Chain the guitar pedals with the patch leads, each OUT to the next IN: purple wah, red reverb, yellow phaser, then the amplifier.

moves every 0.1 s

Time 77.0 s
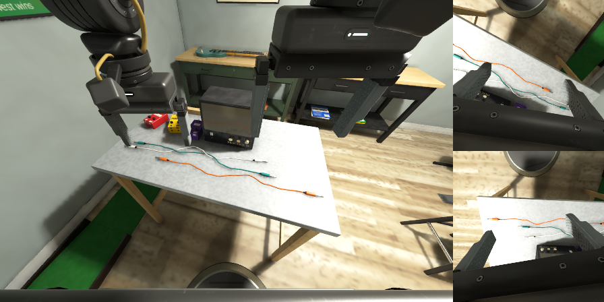C547 R524535289500600500400500500110e588468266 L464554304500600500400500500110e406471271

L500500500500500500460
L506505503500498500460
L515514507499496500460
L526524512497493500460
L534532517496489500460
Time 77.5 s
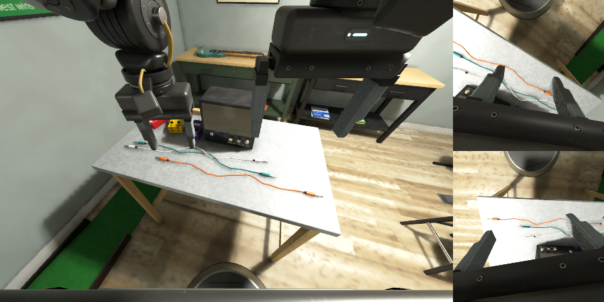C547 R524535289500600500400500500110e588468266 L471561307500600497400500492064e412473278

L540537520496485499460
L543541520495481499500
L545542520494478498500
L546542521494477497500
L545541521494476496500
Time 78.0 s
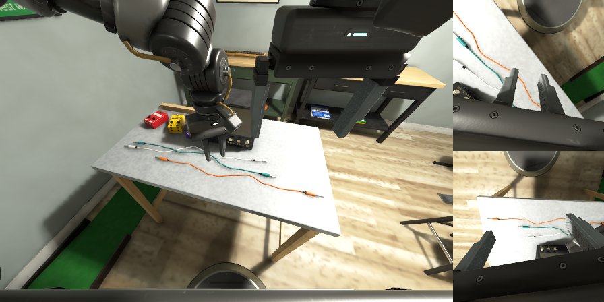C547 R524535289500600500400500500110e588468266 L493582318505599488409499458032e431487300

L546542521494475496500
L546542522495475495500
L546541522495475495500
L546541522495476495500
L546541523496477495500
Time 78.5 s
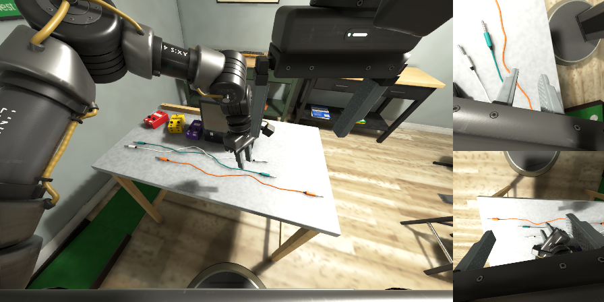C547 R524535289500600500400500500110e588468266 L517604329519597482435499424032e447511315

L543538522497480495500
L539534520498483495500
L533530517499486496500
L529527515500489497500
L524522513500492497500
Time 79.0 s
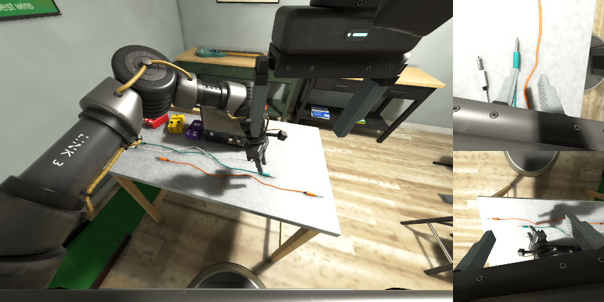C547 R524535289500600500400500500110e588468266 L535620338529594485457499410032e460531320

L519517511500495498500
L512511507501497499500
L505504503501498499500
hold
hold
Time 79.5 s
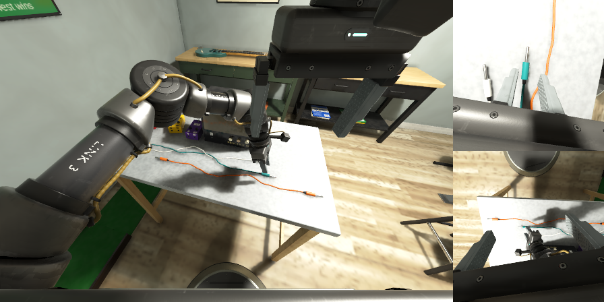C547 R524535289500600500400500500110e588468266 L540624340532594487461500408032e465536319

L500500500
L501502501500499500500
L502511501500496500500
L502519501500493500500
L501522501500494500500
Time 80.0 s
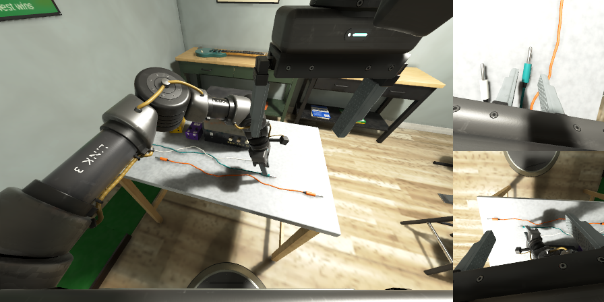C547 R524535289500600500400500500110e588468266 L540629340532594489467500406032e465539320

L500520501
L500517500
L500513499
L500507499
hold
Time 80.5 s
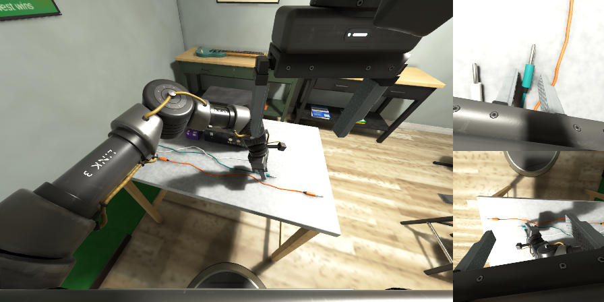C547 R524535289500600500400500500110e588468266 L540636340533594489468500405032e466545320

hold
L500500500
L500502500
L500503500
L500504500
L500504500
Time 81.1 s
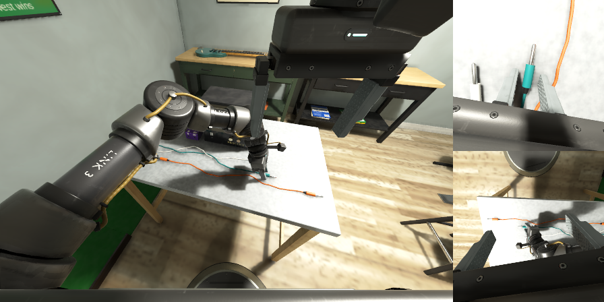C547 R524535289500600500400500500110e588468266 L541637341533594489468500405031e466546320

L500500500
hold
hold
hold
hold
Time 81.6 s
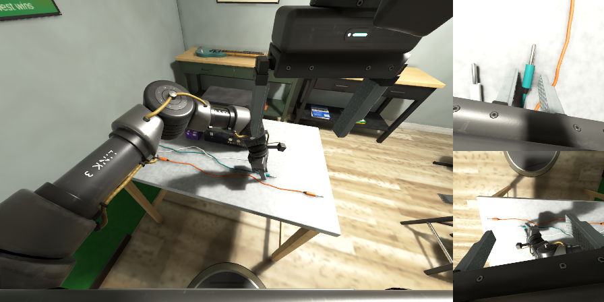C547 R524535289500600500400500500110e588468266 L540637341533594489468500405032e466546320

hold
R505505505500507500460
R510509511500514501500 L499499501500500500468
R514512514500521502500 L500499501
R515513515500525502500
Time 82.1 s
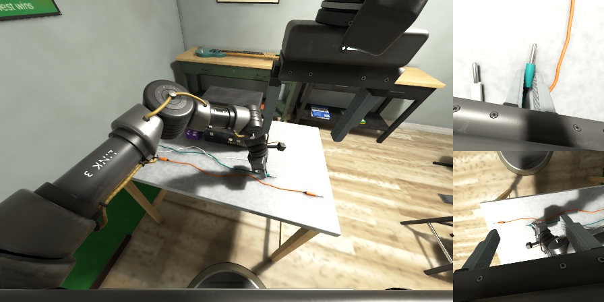C547 R528539293498600500403498523088e591470269 L540636341533594489468500405013e466545320

R515513514501529502500
R514513515501531502500
R513512514502533502500
R513512514502533501500e512508505 L499498500500499500500
R513511514502533501500e510506503 L499486499499494500500
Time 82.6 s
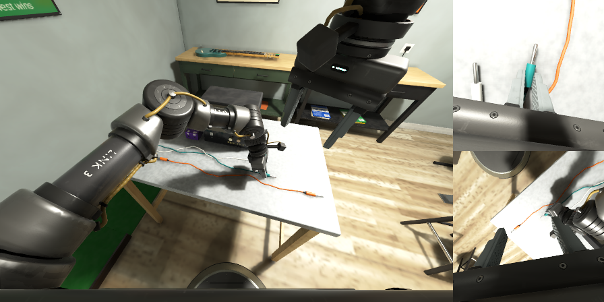C547 R535545300496600504430494571070e599475274 L540636341533594489470500405013e466545320

R513511513501533501500e510507504 L496472498497489499500
R513511513502533501500e509507505 L485468494495482497500
R513511513502533501500e507507505 L474471491493477496500
R512511513502532501500e506506505 L464478488492473496500
R512511514502532500500 L460484485490471497500
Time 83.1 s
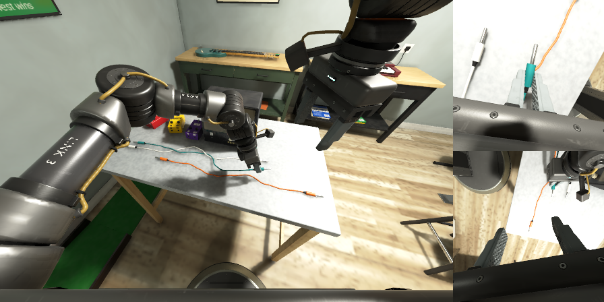C547 R542551308498600509482491598070e603479277 L529622336541591494507490401013e446539324

R514512514503532500500e501501501 L463485478489469498500
R515512514503531500500e499498497 L471484473488471499500
R516512513503529499500e499500500 L481487467488475499500
R516512514502526499500e500503505 L488492463488478499500
R515512514501522500500 L493497463489482499500
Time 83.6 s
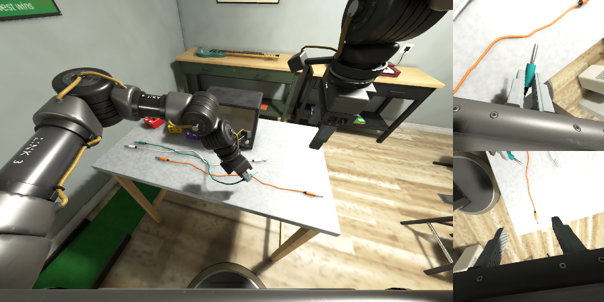C547 R550557315504599512533487594070e603480278 L517616321546589496550471418013e426540325

R513511513501517500500 L494498467491487499500
R508507507501510499500 L497499479495493500500
hold
L500500498
hold
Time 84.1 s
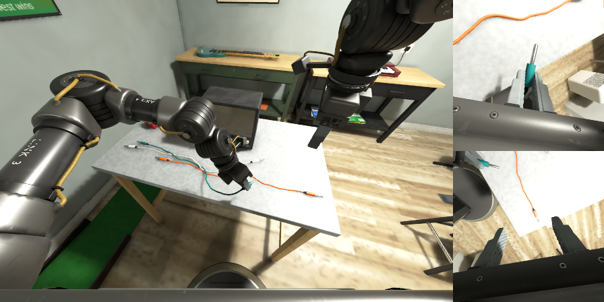C547 R553560318506599512544486589070e604482280 L516615314546589495557466425013e424541325

hold
B502500502
B510500509
R500500501 B520500519
R499501504 L499501503 B531501530
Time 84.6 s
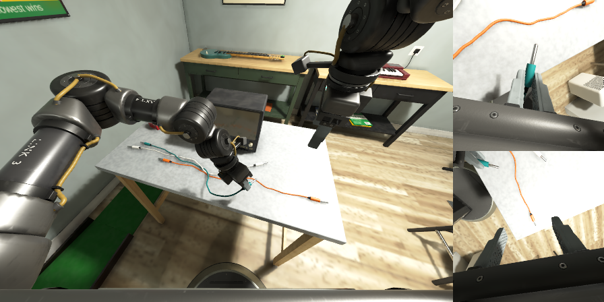C546 R553560318506599513544486589070e604482279 L516615314546589495557467425013e425541325

B540501539
B549502546
R498500501 L499500501 B557503553
B562503559
B565504561
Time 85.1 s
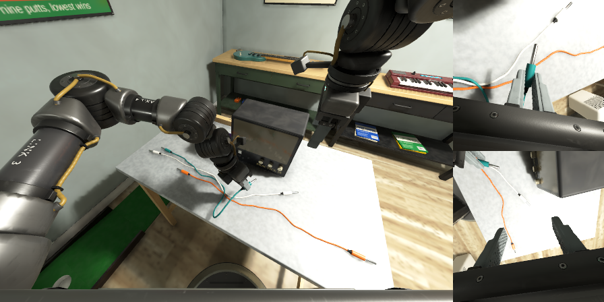C547 R553560318506599513544486589070e605482274 L516615314546589495557466425013e426541323

L498501501 B567504563
L498500500 B568504563
B567504562
B562504558
B558503553
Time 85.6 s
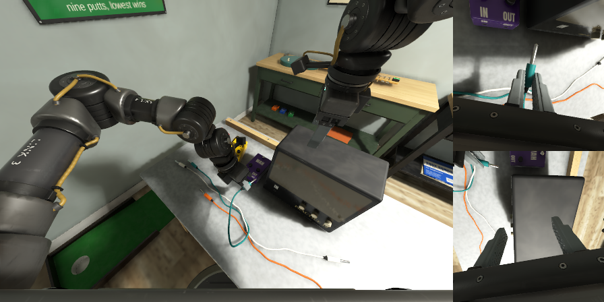C547 R553560318506599512544486589070e605481274 L516616314546589495557466425013e426541322

B552503547
B544502541
B535502533
B524501522
R501498496 L501499497 B514501513
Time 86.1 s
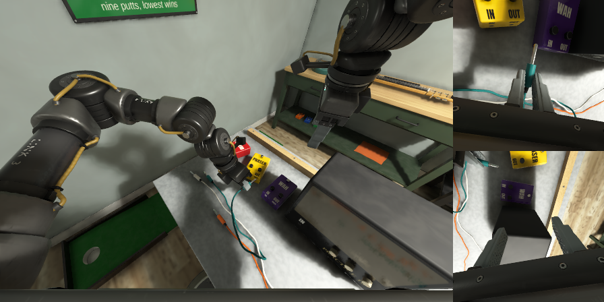C547 R553560318507599512544486589070e604481278 L516616314546588495557466425013e424541323

R502498495 L502498496
hold
L501499498
hold
R499501502
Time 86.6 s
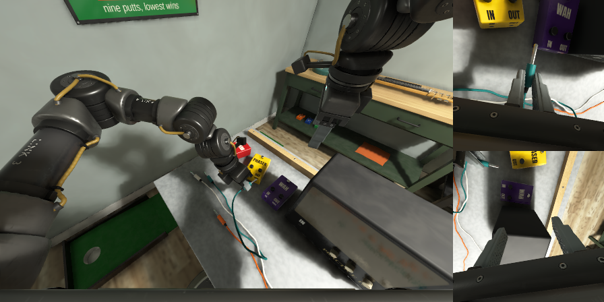C547 R553560318506599513544486589070e604482280 L516615314546589495557466425013e424541325

hold
hold
hold
R504509503500506500500e499500501
R507520508501513499500e496501504
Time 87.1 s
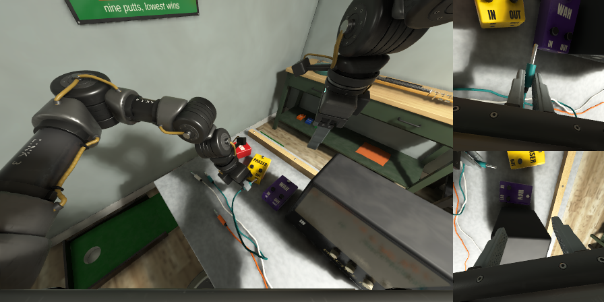C547 R554562319507599512549486586070e604482280 L516615314546589495557466425013e424541325

R504527510501519499500e492504512
R498529508501523499500
R492530505502527499500
R490530503502529499500
R489528502502530498500
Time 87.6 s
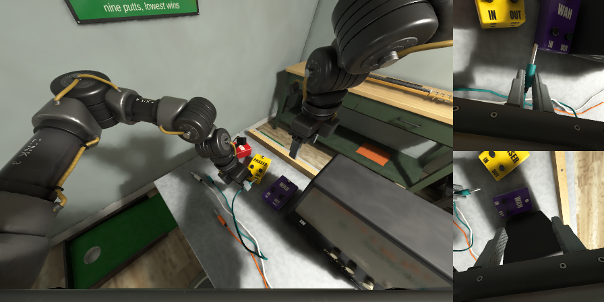C547 R552578322514598509581483556070e596486290 L516615314546589495557466425013e424541325

R490527502501531498500
R493527502501531498500e479513522
R497527502501531498500e484514520
R501527501501531498500e489517518
R504526501501531498500e494519517
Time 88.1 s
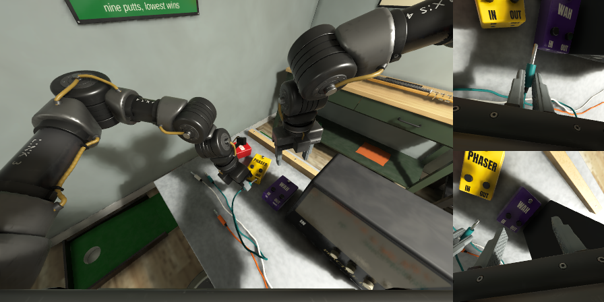C547 R550592323521598501598479504070e587493302 L516615314546589495557466425013e424541325

R507526502500530498500e498520516
R510525502500530498500
R512526502500530498500
R514525502500529498500
R516525502499529499500
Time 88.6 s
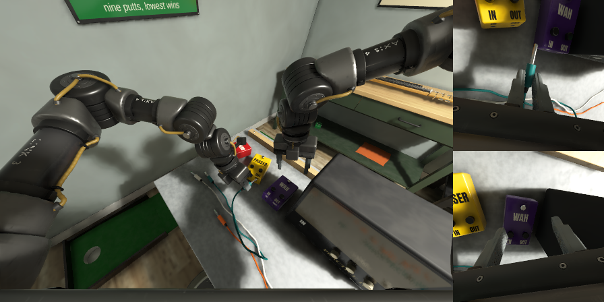C547 R556605324522597488585475454070e588505309 L516615314546589495557466425013e424541325

R518525502499529499500
R519524502499525499500
R518523502499522499500e515519504
R516521502499517499500
R513518502500512499500e513518503
